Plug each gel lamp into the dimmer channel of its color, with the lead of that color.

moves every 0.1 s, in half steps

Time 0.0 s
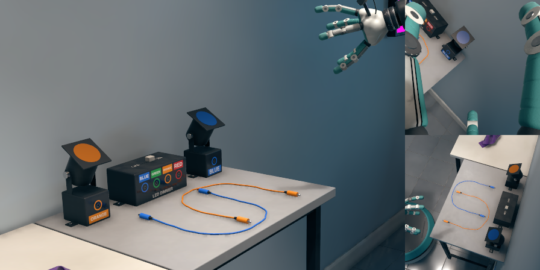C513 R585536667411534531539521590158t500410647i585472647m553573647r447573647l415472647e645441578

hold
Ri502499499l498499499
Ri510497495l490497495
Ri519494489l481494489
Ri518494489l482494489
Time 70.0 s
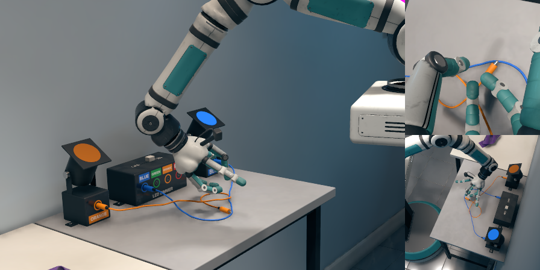C513 R508618618566573519429569483023t500480647i609465633m511516647r489516647l387463629e533497594

R526528509496516498500
R517524504499504498500
R510514502
hold
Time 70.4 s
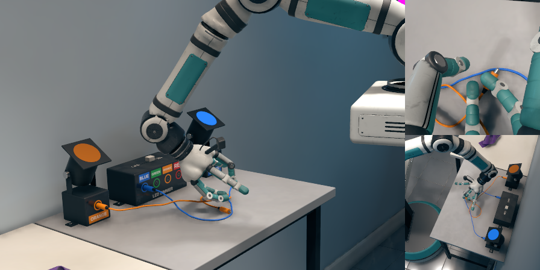C513 R511624619568572513429570487023t500480647i609465633m511516647r489516647l387463629e533500597

hold
R500494503500508503500
R498492504501518504500
R494490508502528506500
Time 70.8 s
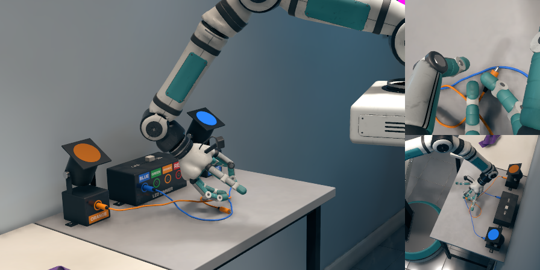C513 R511623619568573509428568492023t500480647i609465633m511516647r489516647l387463629e533500599

R492488509501538507500
R491486511501548507500
R491486511501552507500
R489486512500554506500
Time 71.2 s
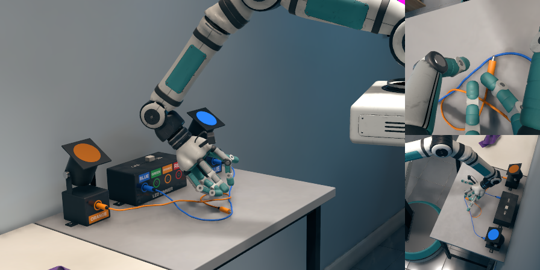C513 R508621621564576488426565518023t500480647i609465633m511516647r489516647l387463629e535499606

R491488514500554503500
R491490514497554500500
R489490512496556498500
R492492512496556498500
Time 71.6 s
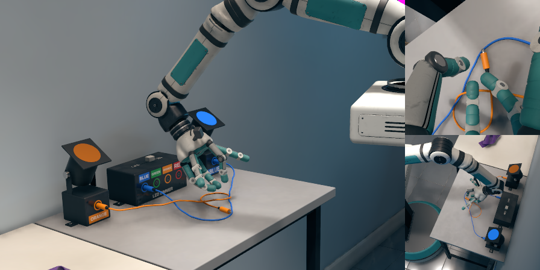C513 R505619622553576462439565545023t500480647i609465633m511516647r489516647l387463629e539500615

R494494511496552498500
R495504507495546497500
R497516503493536495500
R502524496495520497500
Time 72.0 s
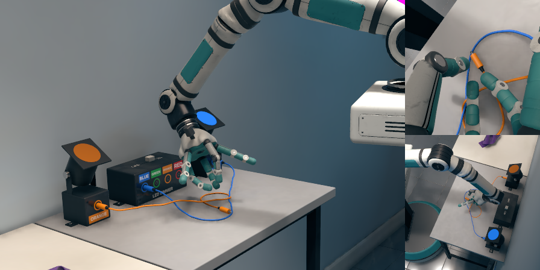C513 R503620623539573444459568561023t500480647i609465633m511516647r489516647l387463629e542502622

R506526492
R506516492
hold
hold
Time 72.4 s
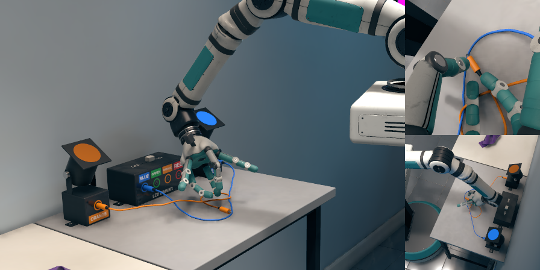C513 R503624622537572442461569561023t500480647i609465633m511516647r489516647l387463629e541505623

hold
R512512492500494500500
R521524487500490500500
R519528486500492500500
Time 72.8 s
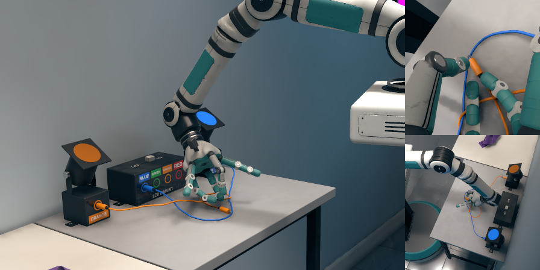C513 R506627620540572444459569559023t500480647i609465633m511516647r489516647l387463629e540506622

R512526492500494500500
R506526498
R503522500
R503512500
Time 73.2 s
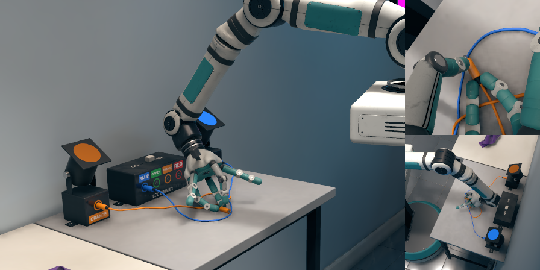C513 R507632620541572444458569558021t500480647i609465633m511514646r489514646l387463629e539510622

hold
Rr499502501
Rm500503501r499503501
Rt500502500m499501501r500501501
R503500500t500503499m499501500r501501500
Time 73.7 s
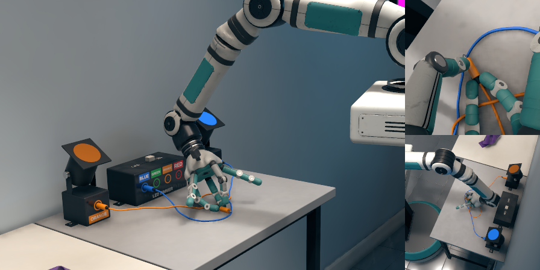C513 R507632620541572445457569558020t500481647i609465633m511513646r489513646l387463629e539510622

R503500503t500506497i501499499m497498499r502498499l503501502
Rt500508496i497501502m496496497r504496497l506502505
R501502502t500505498i495502504m497498499r503497499l506502505
R500502503t500504498i494502505m497497498r503497498l506502505
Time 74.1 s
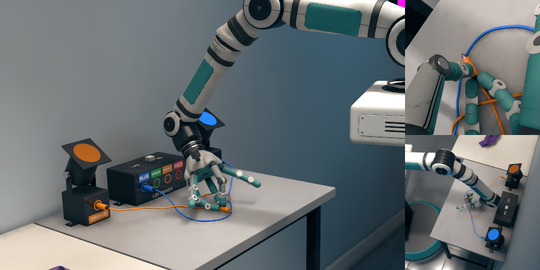C513 R507633620541572444458569558010t500488643i603467638m509510644r491510644l392465633e539510622

R500500503t500502499i496501503m497498499r503498499l506502505
Rt500502499m496498499l506502505
R501496502i499500501r503499499l506502504
R501492502t500501500m497499499l506502504
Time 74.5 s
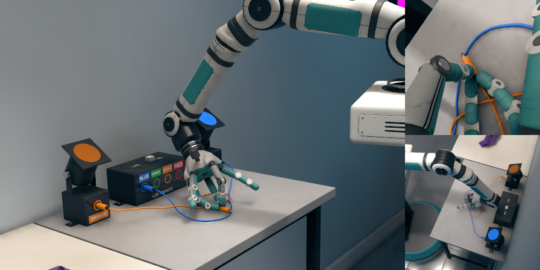C513 R506633621541572444458569558007t500490642i601467639m508509644r491509644l399467639e539511622

R501486502t500501500r503499499l506502504
R503480500m497499499l507502504
R503478500t500501500r504498499l506502504
R503476500m497498499
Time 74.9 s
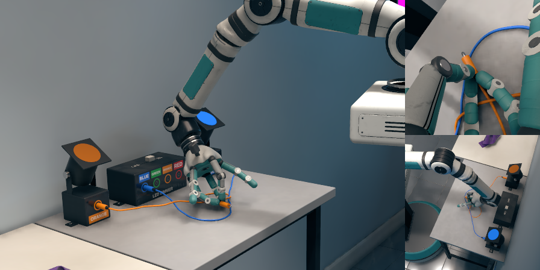C513 R506629621541572444458569558006t500491643i599468641m508508644r491508644l406469643e540508622

R501476502t500501500i501500500l503501502
R503484500m496498498l501500500
Rt500501499r504498498l500500499
Ri499500500l500500499
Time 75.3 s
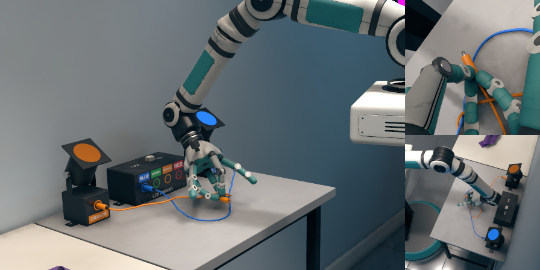C513 R506626621541572444458569558004t500492642i599468640m508508644r492507644l408470644e540506622

Rt500501500i497501501l502501501
Ri497501502l503501501
Ri495502503
Ri495502503
Ri497501501
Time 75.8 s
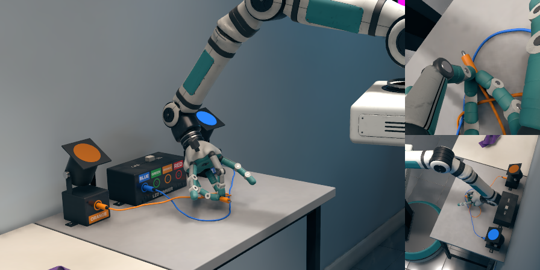C513 R506626621541572444458569558004t500493642i594470643m508507644r492507644l411471645e540506622

Ri498501501
Ri498501501
R500498500501498502500i497501501
R500498500504492502500
R498496501507486502500
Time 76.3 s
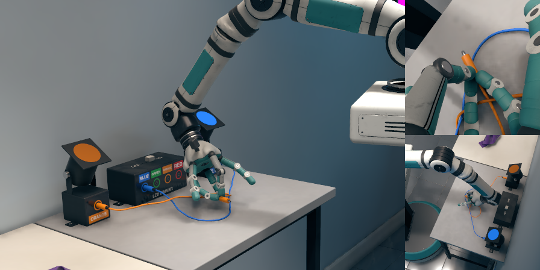C513 R506626621542573446456568558004t500493642i590471645m508507644r492507644l411471645e540505621

R498496501510478502500
R497494503514470501500
R497494503516464500500
R497494503517462501500
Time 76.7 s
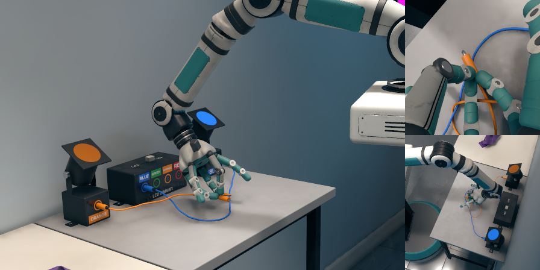C513 R505626622551578463444563554003t500493642i589471645m508507644r492507644l411471645e538504615

R497494503517460501500
R497494503516460500500
R498496504516460500500
R498496504516460497500
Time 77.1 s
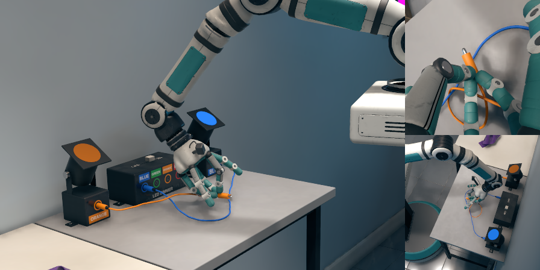C513 R505625623558581489429557542003t500493642i589471645m508507644r492507644l411471645e535501607

R498494504516460497500
R497494503513458497500
R497494503513458497500
R498496504514460495500
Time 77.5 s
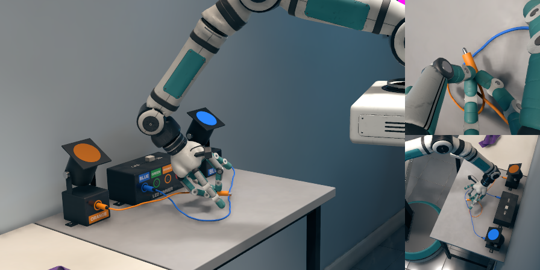C513 R503624625560579516420556524003t500493642i589471645m508507644r492507644l411471645e533500599

R498496504513460494500
R498496504512460492500
R498496504512458492500
R500498506512458492500
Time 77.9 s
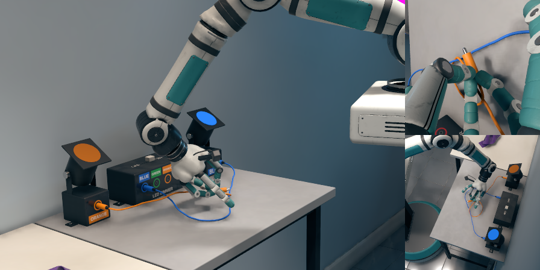C513 R502624626555573541419559504003t500493642i589471645m508507644r492507644l411471645e532499591

R500498506511460491500
R498496504509460489500
R500496506509460489500
R500498506509460489500
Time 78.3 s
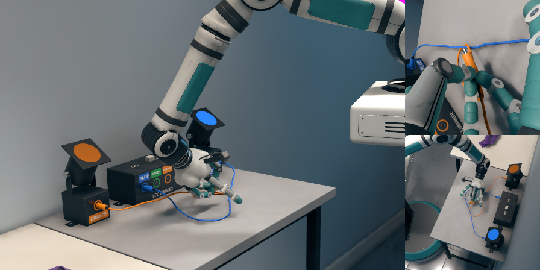C513 R501623628544565561425565485003t500493642i589471645m508507644r492507644l411471645e532498585

R501498504508460488500
R500496506507458486500
R500496506507460486500
R500498506507460486500
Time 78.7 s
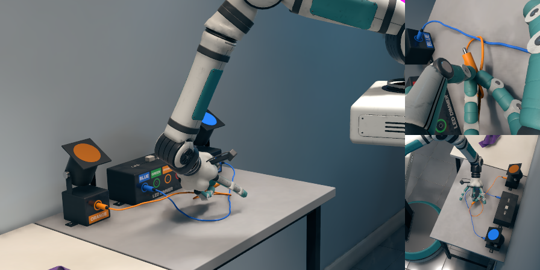C513 R500623629530558576440573468003t500493642i589471645m508507644r492507644l411471645e532497581

R498498507507460486500
R499496508505460485500
R499496508504460486500
R499498508502460485500
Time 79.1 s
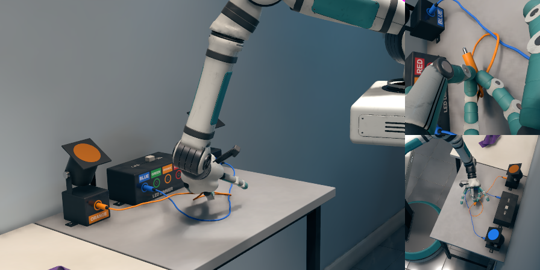C513 R499622631511552584460580455003t500493642i589471645m508507644r492507644l411471645e532496578

R499498508504460483500
R499496508504462483500
R499496508502462485500
R499498511501460483500
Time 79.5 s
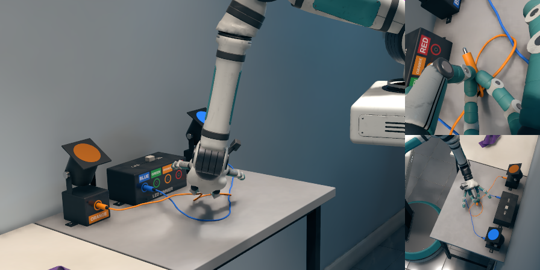C513 R498622633493550586485585449003t500493642i589471645m508507644r492507644l411471645e533493579

R499498511501460483500
R498496510500462484500
R498496510498462483500
R498498513498460483500
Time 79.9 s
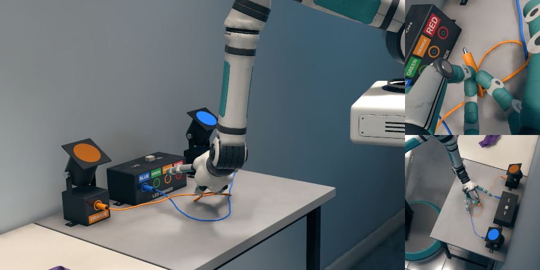C513 R496622634475553581512585449003t500493642i589471645m508507644r492507644l411471645e535490583

R496498514498460486500
R498498515498460486500
R496498514498460486500
R496498514498460486500r504499499
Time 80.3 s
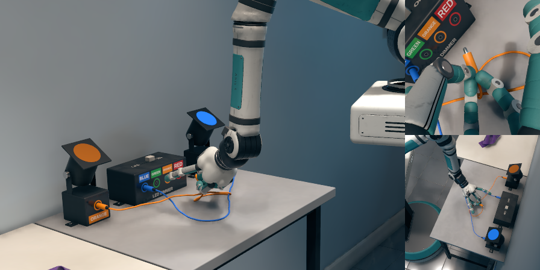C513 R495622637458557570536582455003t500493642i589471645m508507644r492507644l411471645e538486591

R496498514498460486500
R492498518499462487500
R483502523499466490500t500501500
R473506529499474493500
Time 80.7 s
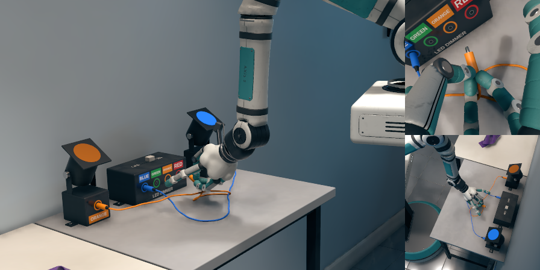C513 R492623640446563556555577467003t500493643i589471645m508508644r492506644l411471645e542483600

R461508537499486496500
R462510536499494498500m496498498
R480504520
hold
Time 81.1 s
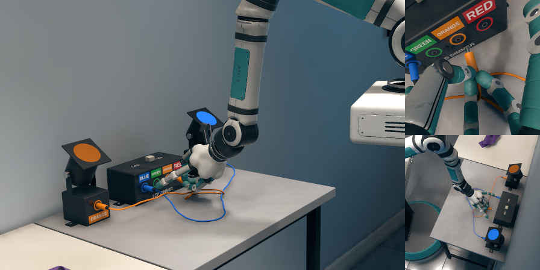C513 R484625646444564552559575471003t500494643i589471645m508508644r492506644l411471645e542485606

hold
hold
hold
R501500502
R500500500
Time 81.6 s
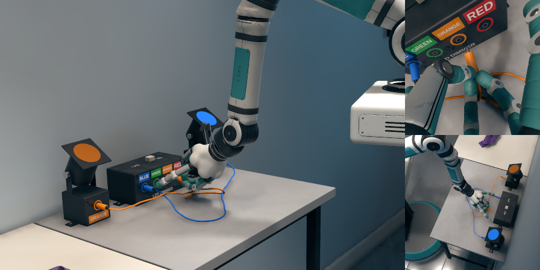C513 R485625646444564552559575471003t500494643i589471645m508508644r492506644l411471645e542485606

hold
hold
hold
hold
R492502509
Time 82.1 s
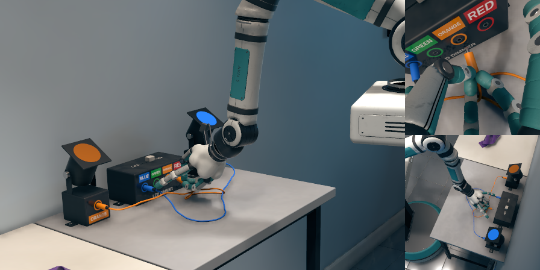C513 R484625646444564552559575471003t500494643i589471645m508508644r492506644l411471645e542485606

R483504517
R488502513
hold
hold
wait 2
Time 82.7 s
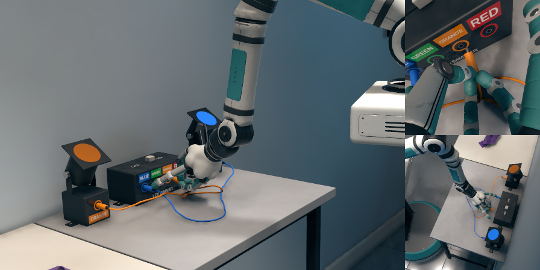C513 R482625648444564552559575471003t500494643i589471645m508508644r492506644l411471645e542487607

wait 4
R493502498
R486504496
R489504496
hold
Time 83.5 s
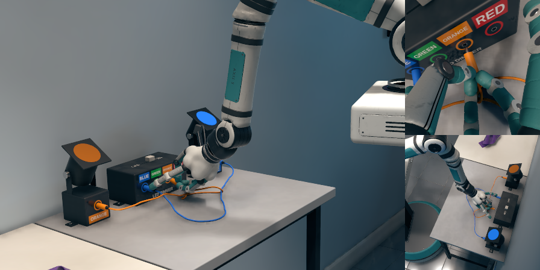C513 R480626647443564552559575471003t500494643i589471645m509508644r492506644l411470644e541488606

R498500501
Rl501501501
hold
hold
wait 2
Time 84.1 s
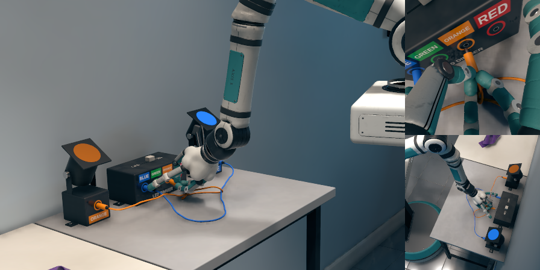C513 R479626647443564552559575471003t500494643i589471645m509507644r492506644l409470644e541488606

R502498506
R504498507
R501498507
R498498507
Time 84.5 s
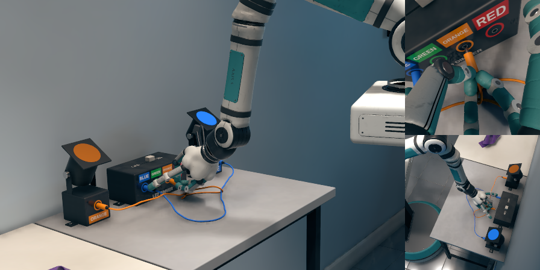C513 R479626648443564552559575471003t500494643i589471645m509507644r492506644l408471644e541488606

R497494505
R498492504
R498490504
R500490506
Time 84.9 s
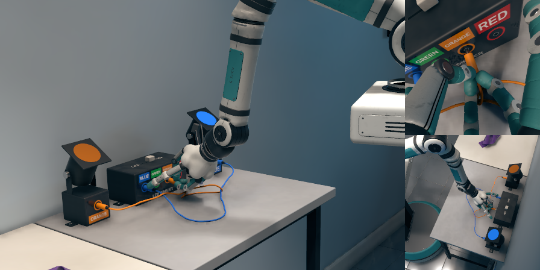C513 R479625649444564552559575471003t500494643i589471645m508508645r492507644l410471644e541487606

R500490506501500502500
R500490506
R500490506
R500490506
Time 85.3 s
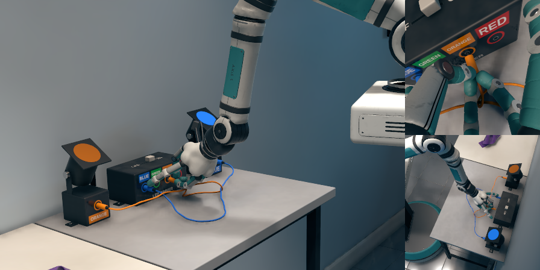C513 R479624649444564552559575471004t500494643i589471645m509509645r491507645l411471645e542486606

R497492508
R494492508m495496498r505498498
R492492509
R492494509
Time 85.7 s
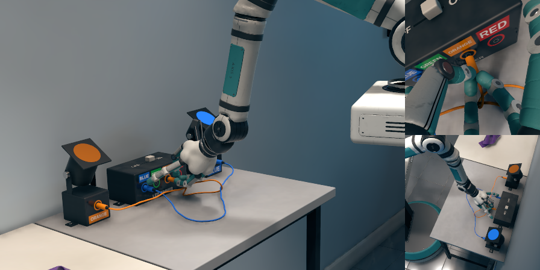C513 R478623650444564552559575471005t500494643i589471645m508509646r491508645l411471645e542485607

Rt500498501i501499500m497498498r504499498l499499499
Ri505498498m497498498r504499498l495498498
Rt500498501i507498497l493498496
Ri507498496r504498498l493498496
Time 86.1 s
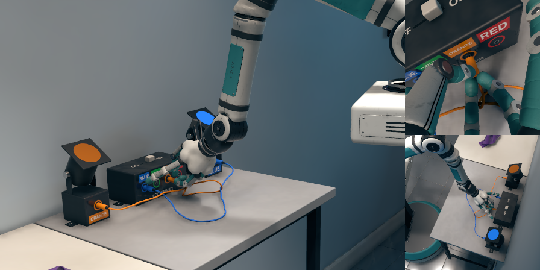C513 R478623650444564552559575471008t500492643i593470643m508511646r491510646l407470643e542485607

Rm497496498l495498497
Ri504499497r504497498l496498498
R492494509i504499498l496499498
R489494509i504499498l497499498
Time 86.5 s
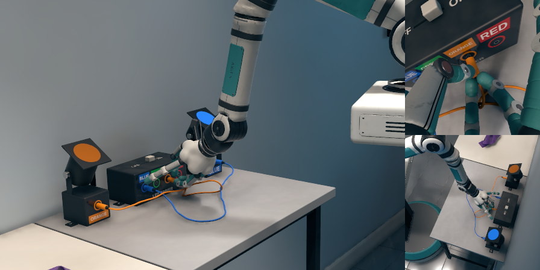C513 R478623650444565552559575471009t500492644i599468640m508512646r491511646l401467640e542485607

R488494511i503499498l497499498
R486492512
R485492516
R482492516i501499499
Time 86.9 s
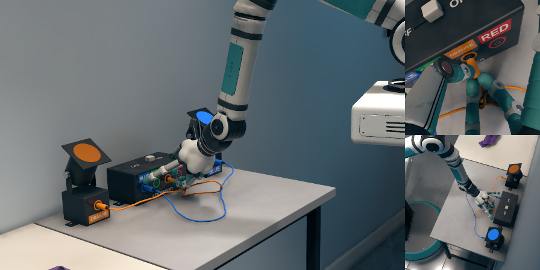C513 R478623651444565552560574470012t500492644i602467638m508514647r490514647l398467638e543485607

R482492516
R480492517
hold
hold
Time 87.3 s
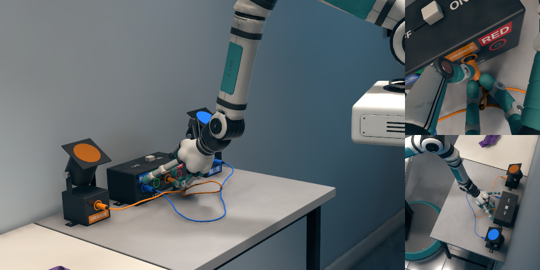C513 R477623651445566551560574470015t500492644i602467638m509517648r489516648l398467638e543485607

hold
hold
R497500505t500499500i501500499m497491496l499500499
R506506498t500495501i504499497m499494497r503495496l495499497
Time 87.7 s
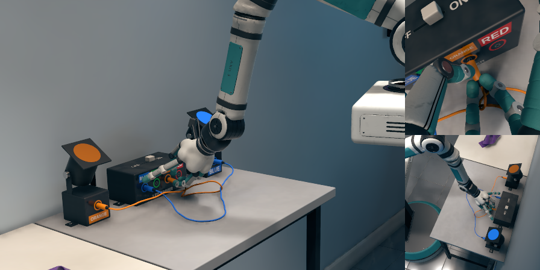C513 R477623651445565552560574470014t500492644i602467638m509515648r489515648l398467638e543485607

R506504498t500490502i509497493m502500498r500500498l491497493
R504498499t500489503i509497493m503504500r498505500l490497492
R504494499t500492502i507498494m503506501r498506501
R507494496r498505501
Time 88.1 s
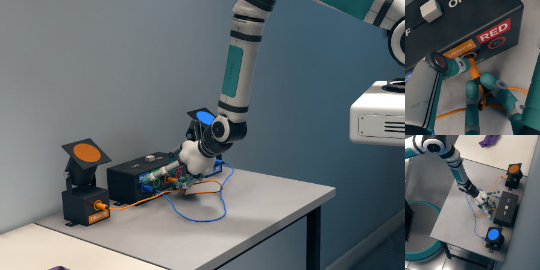C513 R478623651444564552559576471023t500481646i611464631m512516646r488515646l389464631e542486607

Rm501502500r499502500
R504498499
R503498500
hold
hold
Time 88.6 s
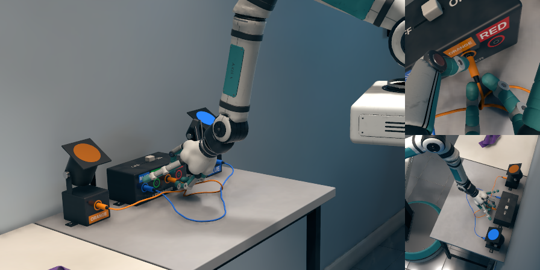C513 R478623650443564552559576471026t500479646i612464629m512517646r487517646l387463629e542485607

R503502500
R502508499t500502500m499499500r501499500
R503508497t500504500m497496500r503496500
R504504499t500505500
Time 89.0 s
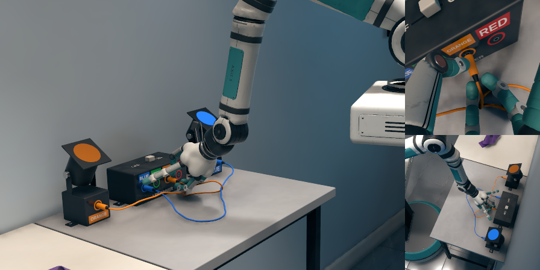C513 R478624650443564552559576471022t500482647i612464629m511516647r489515646l387463629e542487607

R507502499t500505500m497496500r503496500
R507504499t500505500m497496500r503496500
Rm497496500r503496500
R503500500t500503499m498497499r502498499l501500500
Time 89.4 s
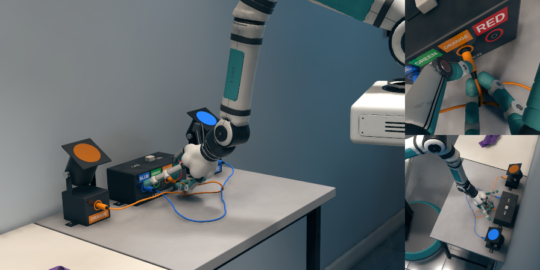C513 R479625649443564552559576471012t500487647i612464629m508512647r491511647l387463629e541487607

Rt500508496i497501503m496494496r505494496l503501502
Rt500513492i494502505m493490493r508491493l506502505
Rr508491494l506502505
Ri494502505m493491494l506502505
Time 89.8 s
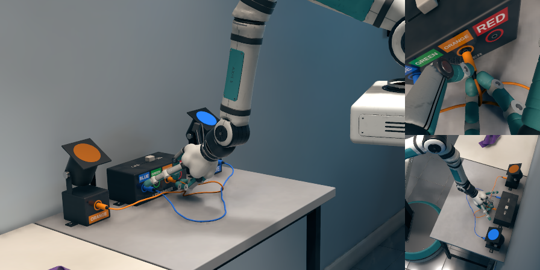C513 R479625649443564552559576471007t500490645i607465634m508510646r492509646l393465634e541487607

Ri494502505l506502505
R503500503i494502504l506502504
R502498506i494502504l506502504
R498494507i494502504l506502504
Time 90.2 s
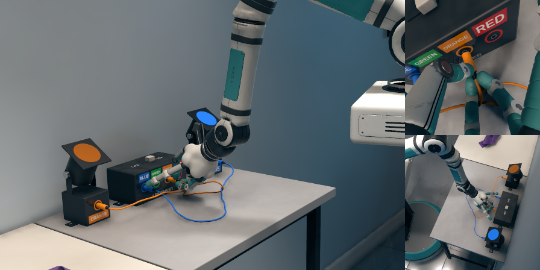C513 R479625650443564552559576471007t500490645i600467639m508510646r492509646l400468639e541487607

R492492509i493502504l507502504
R489490512
R486492515i493502504l507502504
R485494513
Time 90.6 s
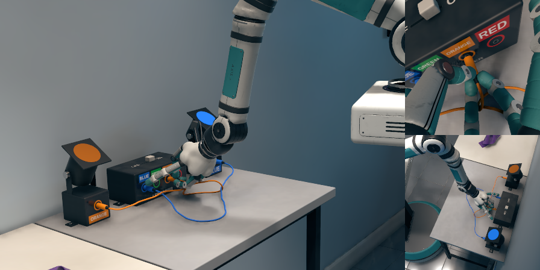C513 R478624651444564552559575471005t500494642i593470643m509511646r491509646l407470643e542487607

R483494514t500506497i495502503l505502503
R482494516
R483496517
R485494516
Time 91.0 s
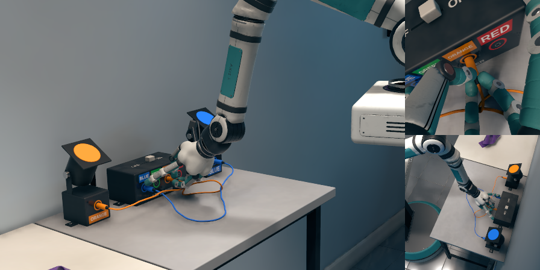C513 R477624651444565552560575471006t500496642i591471644m509512647r491510646l410471645e542487607

R482492516
hold
R482494516
hold
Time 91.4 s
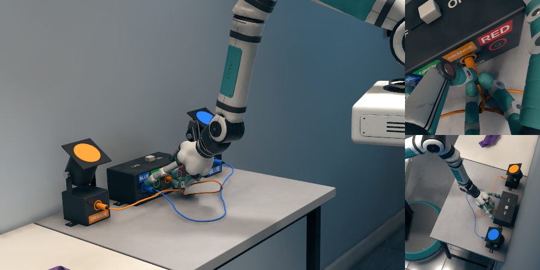C513 R477624651445565552560575470006t500496642i591472644m508513647r491511646l411471645e542487607

hold
R480492517
R479492518
hold
R479492518
R480494517t500498500i504497498m495492495r506493495l494498497
R485494513t500490503i508495495m500498498r501500498l487496492
